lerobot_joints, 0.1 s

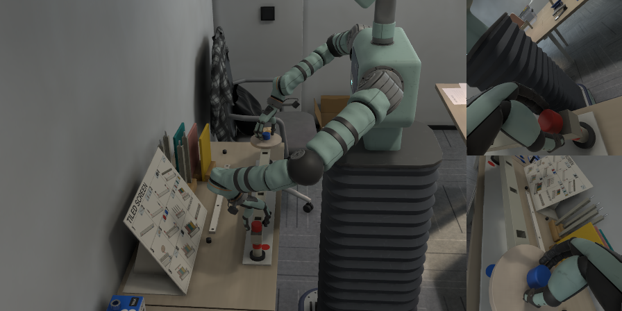R joints 15 71 -45 114 68 -41 13, 361 -280 145, -1 -1 -100, 75 67 -1, 43, tips 13 11 105, 18 67 105, 3 67 105. L joints 48 55 -69 78 139 -106 -93, 363 290 133, 0 0 -100, 89 46 0, 43, tips 12 -11 104, 17 -67 105, 3 -67 106. Torso joints 413. Base. Camera 253 1640 1146, 11 -86 -49, -99 -10 -4
{"right_j1.pos": 14.9, "right_j2.pos": 71.0, "right_j3.pos": -45.4, "right_j4.pos": 114.0, "right_j5.pos": 68.1, "right_j6.pos": -40.7, "right_j7.pos": 13.1, "right_grip.pos": 54, "right_thumb_x.pos": 12.6, "right_thumb_y.pos": 10.9, "right_thumb_z.pos": 104.7, "right_index_x.pos": 18.0, "right_index_y.pos": 66.7, "right_index_z.pos": 105.2, "right_middle_x.pos": 3.4, "right_middle_y.pos": 67.3, "right_middle_z.pos": 105.3, "left_j1.pos": 47.8, "left_j2.pos": 54.7, "left_j3.pos": -69.0, "left_j4.pos": 77.9, "left_j5.pos": 139.1, "left_j6.pos": -106.0, "left_j7.pos": -93.4, "left_grip.pos": 54, "left_thumb_x.pos": 12.2, "left_thumb_y.pos": -11.3, "left_thumb_z.pos": 104.3, "left_index_x.pos": 17.4, "left_index_y.pos": -67.1, "left_index_z.pos": 105.4, "left_middle_x.pos": 3.1, "left_middle_y.pos": -67.3, "left_middle_z.pos": 105.5, "t1.pos": 413.2, "forward.pos": 0.0, "left.pos": 0.0, "turn_left.pos": 0.0}

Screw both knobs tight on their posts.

{"right_j1.pos": 22.8, "right_j2.pos": 71.7, "right_j3.pos": -50.8, "right_j4.pos": 105.3, "right_j5.pos": 103.8, "right_j6.pos": -44.4, "right_j7.pos": -32.9, "right_grip.pos": 54, "right_thumb_x.pos": 12.5, "right_thumb_y.pos": 11.1, "right_thumb_z.pos": 104.7, "right_index_x.pos": 18.1, "right_index_y.pos": 67.5, "right_index_z.pos": 105.2, "right_middle_x.pos": 3.4, "right_middle_y.pos": 67.4, "right_middle_z.pos": 105.2, "left_j1.pos": 42.5, "left_j2.pos": 59.6, "left_j3.pos": -64.9, "left_j4.pos": 81.4, "left_j5.pos": 137.9, "left_j6.pos": -91.1, "left_j7.pos": -84.4, "left_grip.pos": 54, "left_thumb_x.pos": 12.0, "left_thumb_y.pos": -10.9, "left_thumb_z.pos": 104.3, "left_index_x.pos": 17.4, "left_index_y.pos": -67.3, "left_index_z.pos": 105.4, "left_middle_x.pos": 3.2, "left_middle_y.pos": -68.1, "left_middle_z.pos": 105.4, "t1.pos": 414.2, "forward.pos": 0.0, "left.pos": -0.1, "turn_left.pos": 0.0}
